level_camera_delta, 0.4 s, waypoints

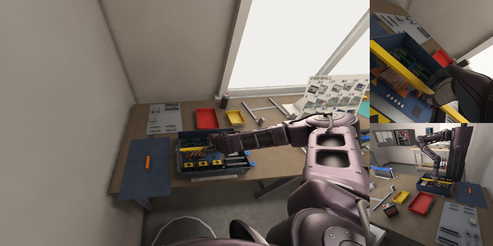R 132 574 350, 0 100 0, -9 0 100, 14, tips 13 26 105, 20 52 106, 5 51 106, -8 33 55, -17 33 50. Base. Head -12 48. Camera 658, 0 74 67, 100 0 0

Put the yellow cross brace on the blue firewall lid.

R500498500500500500486t501511496i499493498m500495497r500500497l500500498 B500500500
